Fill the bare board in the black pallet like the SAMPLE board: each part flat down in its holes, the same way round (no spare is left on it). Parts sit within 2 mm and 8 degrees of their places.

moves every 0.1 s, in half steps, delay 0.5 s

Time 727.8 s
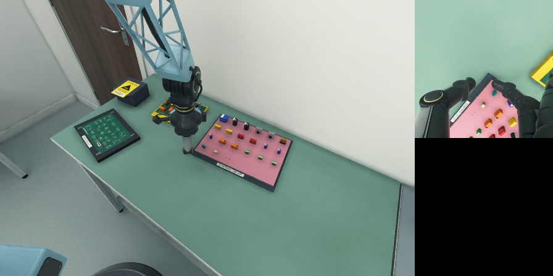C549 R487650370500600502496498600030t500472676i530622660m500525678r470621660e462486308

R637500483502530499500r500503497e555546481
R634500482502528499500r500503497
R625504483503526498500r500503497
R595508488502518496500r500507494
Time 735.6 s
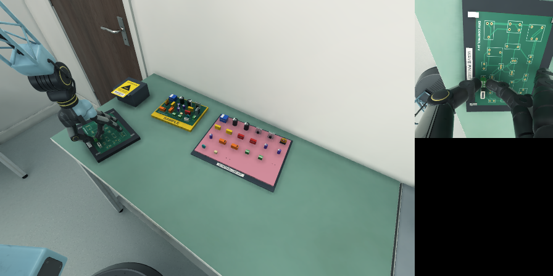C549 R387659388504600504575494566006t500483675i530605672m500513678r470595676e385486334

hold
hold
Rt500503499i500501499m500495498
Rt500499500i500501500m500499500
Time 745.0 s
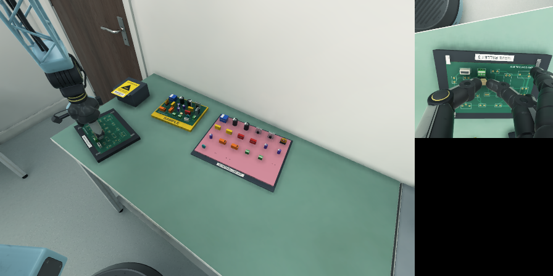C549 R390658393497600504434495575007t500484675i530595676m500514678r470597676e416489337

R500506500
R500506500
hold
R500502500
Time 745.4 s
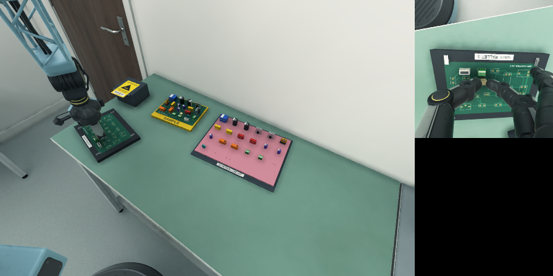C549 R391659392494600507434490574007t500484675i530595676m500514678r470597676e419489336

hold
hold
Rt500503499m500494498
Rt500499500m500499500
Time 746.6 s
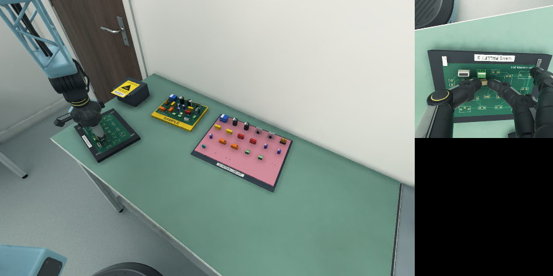C549 R391660392494600507434490574010t500484675i530595676m500517678r470597676e418490337

R555462500500514500500i500515489r500514490
R588484500500522500500i500513490r500511491
R618498502500528500500
R637500502498534501500i500505496r500504496
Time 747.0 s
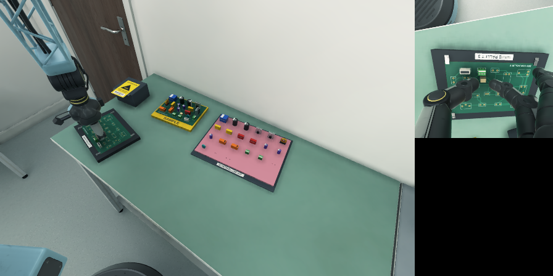C549 R391657392494600507434490575020t500478675i530603672m500521678r470605672e419489335

R643500500498536501500e575508475
R643500500500534500500e570508476
R643500500502534499500r500501499e561510477
R643500500500536500500e558512479
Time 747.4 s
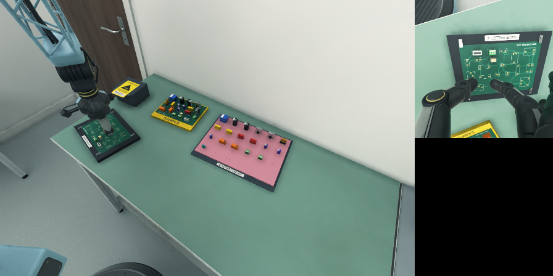C549 R405650393495600509444490582023t500476676i530621659m500522679r470621660e425484329

R643500503500536500500e556516480
R643500503501534497500e556518483
R643500500499534498500e552522485
R643498500500536500500e549524487
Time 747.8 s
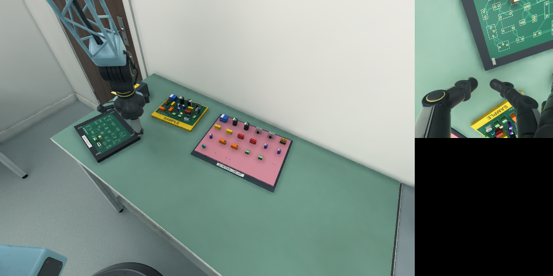C549 R437650393497600509467490594023t500476676i530625657m500522679r470624657e440485323

R641500501502536499500e550528489
R641500501501534497500
R643502500499534498500
R641500501502534499500
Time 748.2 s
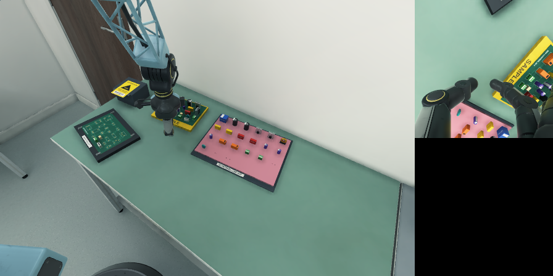C549 R468650393499600509494490599023t500476676i530625657m500522679r470624657e454489319

R637500502502534499500
R629502500501532497500
R601506501501524497500
R567510500502516499500
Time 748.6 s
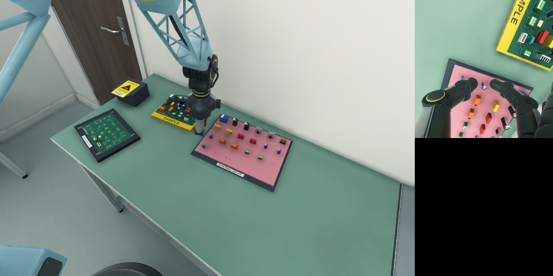C549 R500650393502600509521491597023t500476676i530625657m500522679r470624657e465495316

R532508501502508499500
R510506501
R500504500
R500502500499500498500
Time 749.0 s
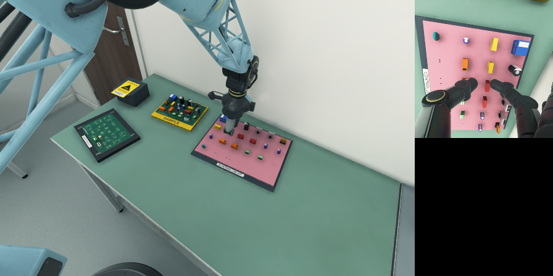C549 R529651393504600508544491589023t500476676i530625657m500522679r470624657e476505316

R500500500
hold
R500500500t500501500m500497499
R500510500
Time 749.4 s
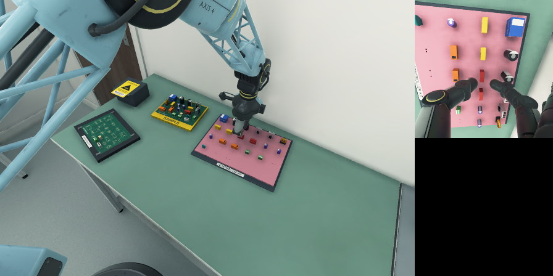C549 R536652394504600509549491587023t500476676i530625657m500522679r470624657e479510317

R500524500t500504499i500497503m500493498r500497503
R502530499t500502500i500501500m500499500r500501500
R502530499i500499500m500497499r500500501
R500522500i500501499m500502501r500501499
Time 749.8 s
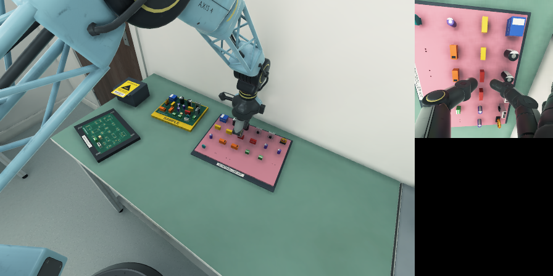C549 R536653393505600508549491587023t500476676i530625657m500522679r470624657e479510317

R498514501i500502498
Ri500505496r500501499
hold
Ri500501498
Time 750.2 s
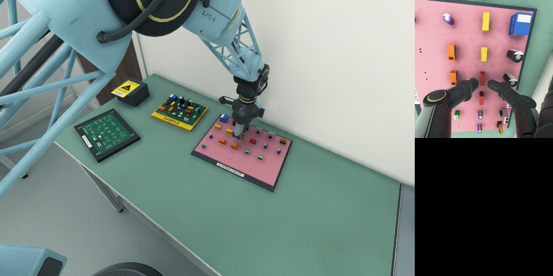C549 R536658393504600508549491587016t500478675i530624657m500517677r470625657e480512319

hold
Rt500501500m500498500
R500502500t500504500i500501500m500495500
hold
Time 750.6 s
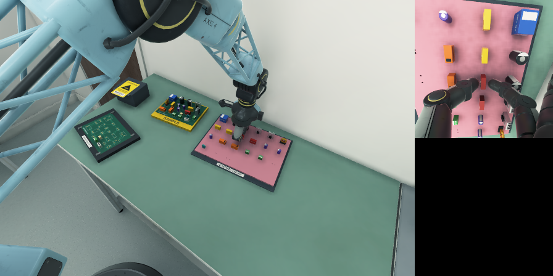C549 R536660393505600508549491587017t500478676i530624658m500519678r470625657e481514320

Rt500504500m500495500
Rt500504500m500495500
Rt500504500m500495500
R500498500t500501499i500499501m500497498r500499501
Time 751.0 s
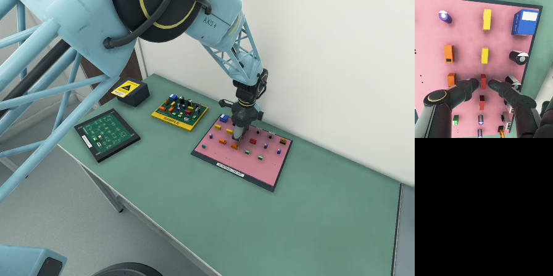C549 R536660393505600508549491587016t500479676i530624657m500518678r470625657e481514319

R499490498t500504498i500497503m500492496r500495504
R497478499t500507497i500492506m500488494r500493506
R493460500502496499500i500491508m500489495r500493506
R481448500500490500500i500492506r500492506
R451460498500472500500i500492506r500492506e489462476
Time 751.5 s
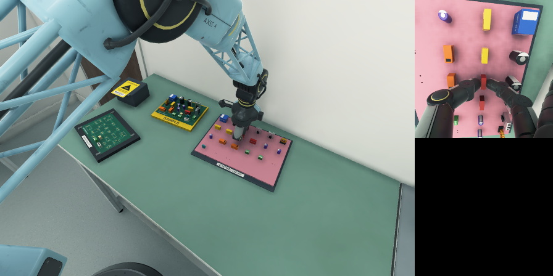C549 R536661393505600508549491587007t500483676i530625657m500513679r470625657e481514320

R421480499500452500500i500492505r500492506
R391494497500436500500i500492505r500492505
R371498500498426501500i500492505r500492505
R363498498498420501500i500492505r500493504
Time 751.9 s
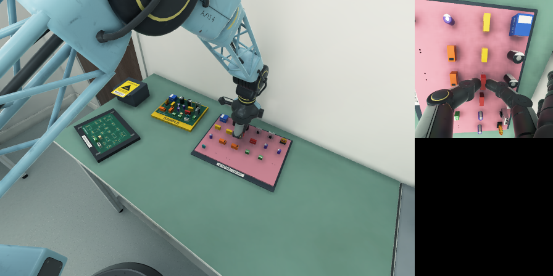C549 R535656393505599509548490587005t500483675i530618663m500512677r470619662e479511318

R363500498499420503500i500492504r500493504
R363500498499420503500
R361500499498420501500e492488495
R361500499498418501500i500496502m500490496r500497501e491494501
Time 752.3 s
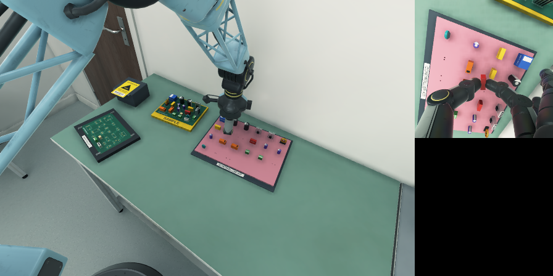C549 R519650393502599510516490598005t500483675i530608669m500512677r470609669e476502313

R363500498499418503500e489496509
R361500499499420503500r500497501e486500516
R360500501498420501500r500497501e484504523
R361502499498420501500
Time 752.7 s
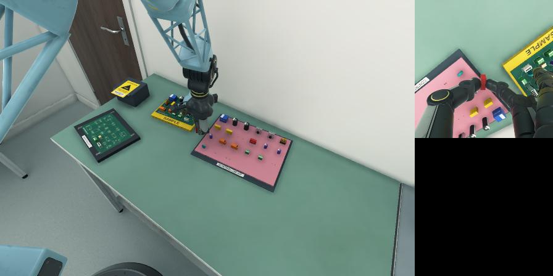C549 R489650393496600509457490590005t500483675i530599675m500512677r470601674e472496311

R361500499499420503500
R361500499499420503500
R361500499500422500500
R366506499500424500500
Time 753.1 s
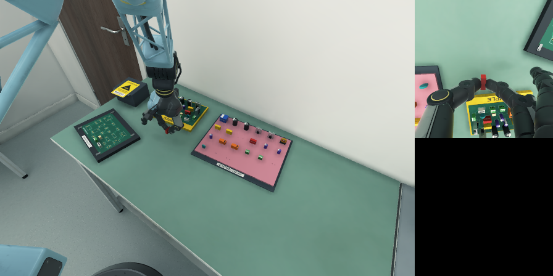C549 R458650392492600504412491547005t500483675i530595676m500512677r470597675e469495313

R377512499498430501500
R406524499499446503500e479536549
R437532498501464502500e487536539
R468526499501482502500
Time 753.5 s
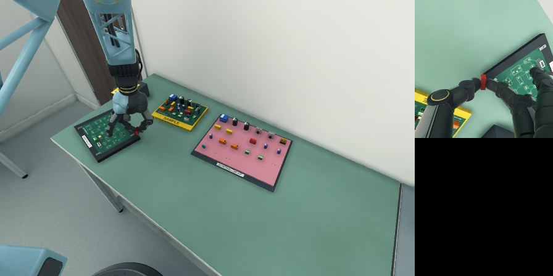C549 R428650392491600498401491487005t500483675i530595677m500512677r470595676e463497320

R490516499
R500506500
hold
R500500500500500500500
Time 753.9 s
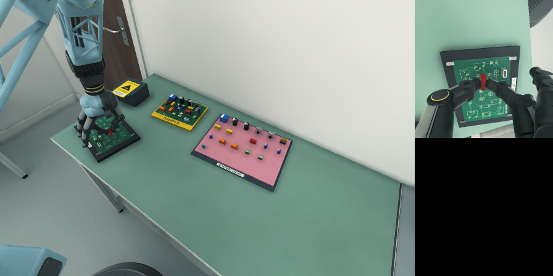C549 R402653392493600493421490440005t500483675i530595677m500512677r470595676e456502332

hold
hold
R500502500503500498500
R499504498506500494500
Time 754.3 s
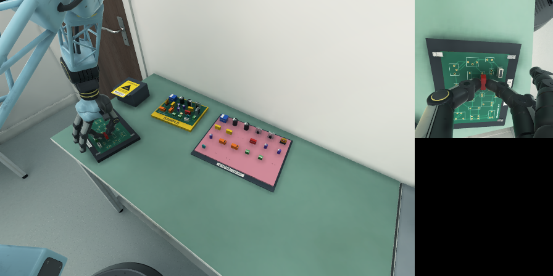C549 R398657392493600493426490433005t500483675i530595677m500512677r470595676e455506335

R496506498
R498506501
R503506501
R502506499
R499506498
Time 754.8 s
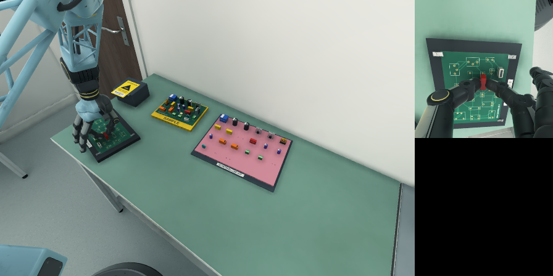C549 R398658392494600494426491433005t500483675i530595677m500512677r470595676e454506335

R500506500
hold
hold
hold
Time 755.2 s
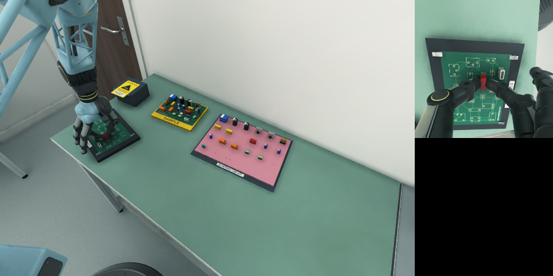C549 R398659392496600495426494433005t500483675i530595677m500512677r470595676e452505336

Rt500504499m500495499
Rt500499500m500499500
Rm500501500
Rt500499500
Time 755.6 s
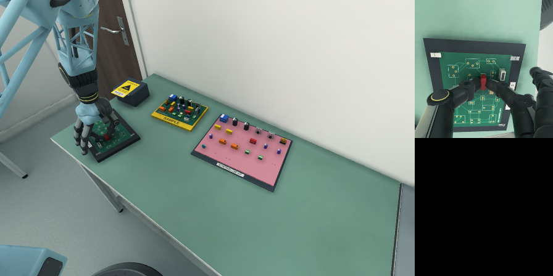C549 R398660392496600495426494433005t500483675i530595677m500512677r470595676e452506337

Rt500499500
Rt500499500m500501500
R500490500t500495500i500502499m500506500r500502499
R502476499500502500500t500491500i500516491m500509500r500515492
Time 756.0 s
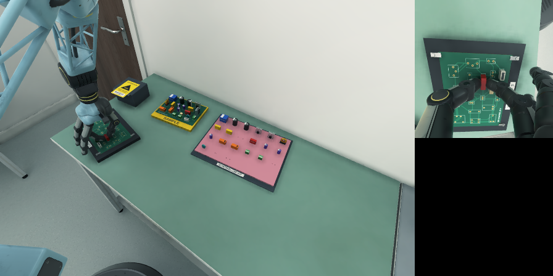C549 R398660392496600495426494433007t500482676i530595677m500513678r470595676e452506337

R509460499500504500500t500494500i500519489r500517491
R522452497500508500500t500497500i500519488r500516490
R558466493500520500500i500515489r500515489
R593484489502532499500i500511491r500513490
R622496485500544500500i500507494
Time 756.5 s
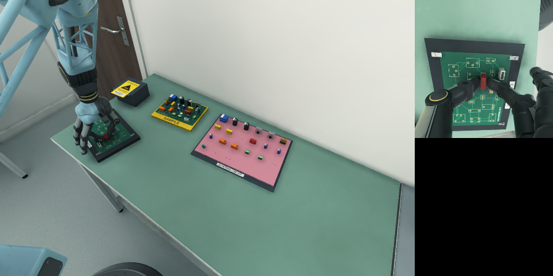C549 R398659392496600495426494433014t500479676i530596676m500516678r470596675e452505336

R638500484500550500500i500504497e552488445
R645500485501552497500e552492445
R647500483501552497500r500501499e546492449
R644500483499552498500
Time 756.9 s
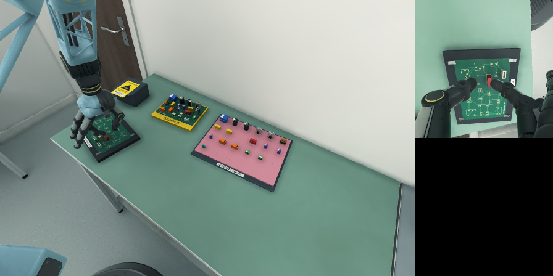C549 R404651391496600496421494440025t500475676i530617663m500522678r470615665e454499329

R646500482499550498500
R644500483501550497500
R644500483501552497500
R639500483501550497500
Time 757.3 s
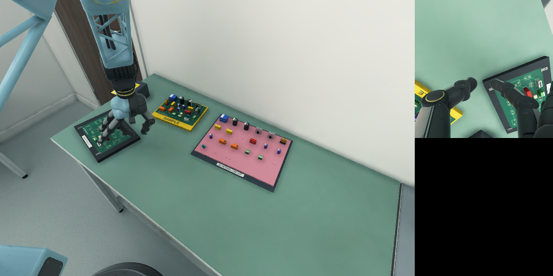C549 R437650387496600499403495477025t500475676i530625657m500523678r470624658e465495317

R632502486501546497500e535516473
R604506487499536498500
R570510490499526498500
R534510497
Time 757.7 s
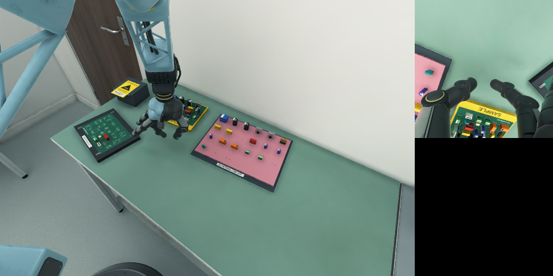C549 R468650383496600500401496516025t500475676i530625657m500523678r470624657e474495307

R512506500501504497500
R502504499
hold
hold
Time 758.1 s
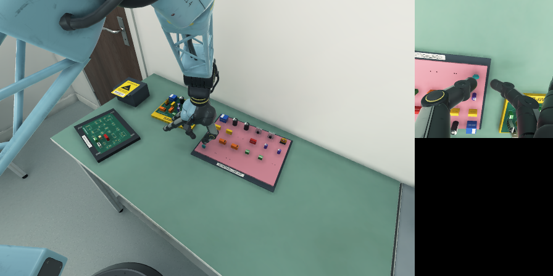C549 R494651380497600501411496546025t500475676i530625657m500523678r470624657e482499301

hold
R498512501
R498524501
R499530503
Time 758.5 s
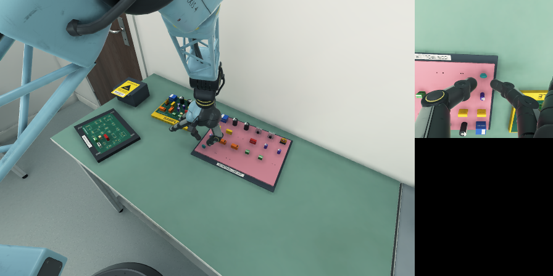C549 R497653380498600501413497550025t500475676i530625657m500523678r470624657e483500301

R500530500
R499524498
R500514500
R500506500
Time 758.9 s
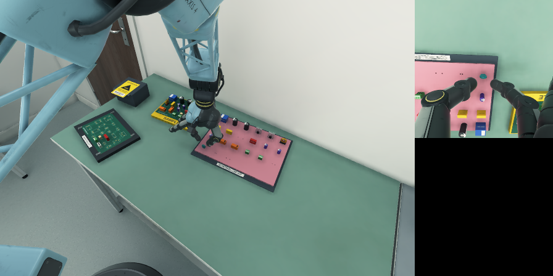C549 R497654380498600501413497550025t500475676i530625657m500523678r470624657e483500302

hold
hold
hold
hold
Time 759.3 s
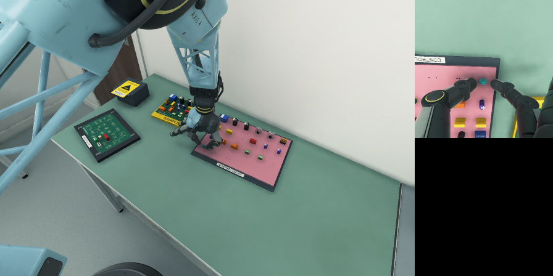C549 R497660380498600501413497549025t500475676i530625657m500523678r470624657e484504305

R499500498
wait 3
Rt500503500m500497500
Rt500505500m500495500
hold
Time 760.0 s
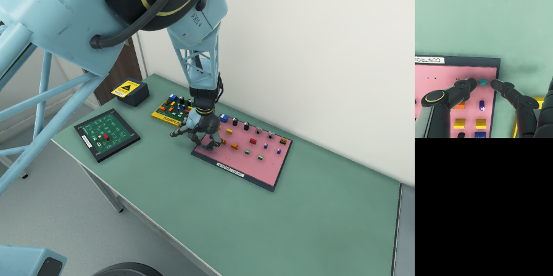C549 R497661380498600501413497549025t500475676i530625657m500523678r470624657e484504305

Rt500505500m500495500
Rt500505500m500495500
Rt500505500m500495500
Rt500501499m500498499
R500498500t500503498i500498501m500493497r500497503
R500496500t500506497i500494505m500489495r500493506
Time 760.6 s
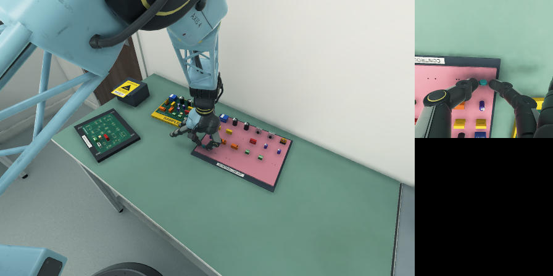C549 R497661380498600501413497549017t500478676i530625657m500519678r470624657e484504305

R500492500t500507497i500493506m500489495r500493506
R500486500i500492506m500489496r500492506
R497476499t500507498i500492506r500492506
R493462500i500492506r500492506
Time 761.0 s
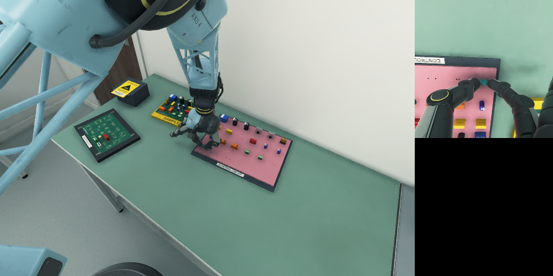C549 R497661380498600501413497549012t500481676i530625657m500516679r470624657e484504305

R479454501i500492505r500492505
R447466503500504500500i500492505r500492505
R411484506500510500500i500492505r500492505
R380496506498512501500i500492504r500492505e444470531
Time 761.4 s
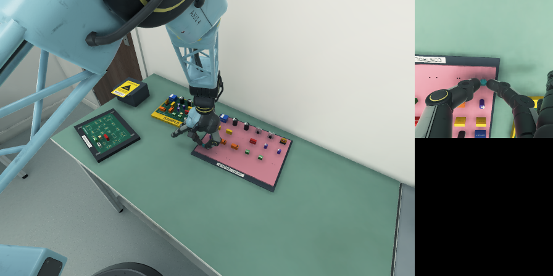C549 R497659380498600501413497549010t500481675i530617663m500515677r470617663e484503304

R364498507498512501500e436470537
R360500508500512500500e426470543
R358500509500512500500i500495502r500499500
R357500507498514501500
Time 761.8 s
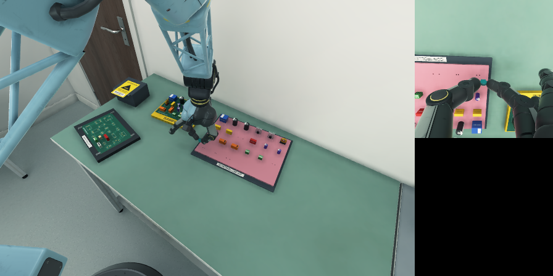C549 R491651381498600502414497550010t500482676i530607670m500515678r470607670e479497303

R358500506498514501500
R360498508501512502500r500498501
R362500508501512502500
R367500508500512500500
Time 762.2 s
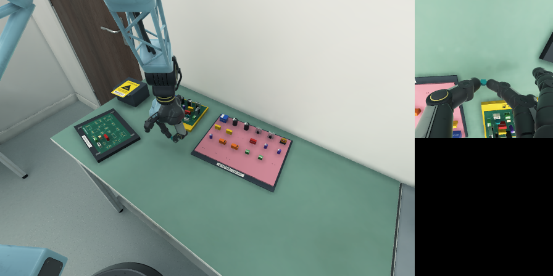C549 R463650382498600502419498559010t500482676i530599674m500515678r470599675e464490311

R368500507498512501500
R385504506499510503500e434500526
R411508503501508502500e446504523
R446520502e463512524
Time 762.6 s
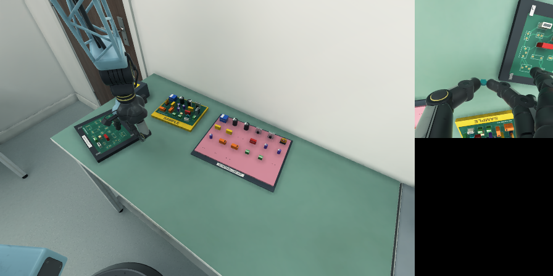C549 R432650384498600502426497567010t500482676i530595676m500515678r470599675e444484320

R475532502500502500500e481520526
R494530502
R500520500
hold
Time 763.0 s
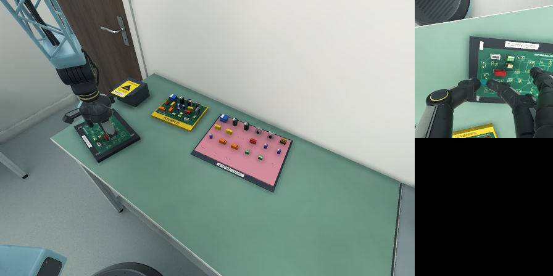C549 R404651385498600502432497573010t500482676i530595676m500515678r470597676e426483328

hold
R502500499
hold
hold
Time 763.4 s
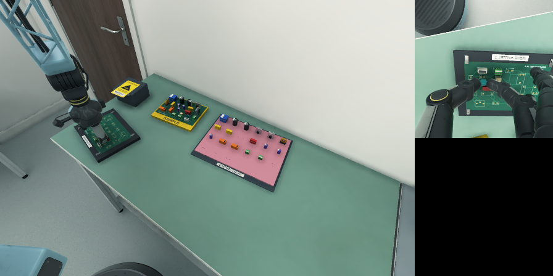C549 R396656386499600502434497575010t500482676i530595676m500515678r470597676e420486333

hold
R502502499500502500500
R503506498500504500500
R502508499
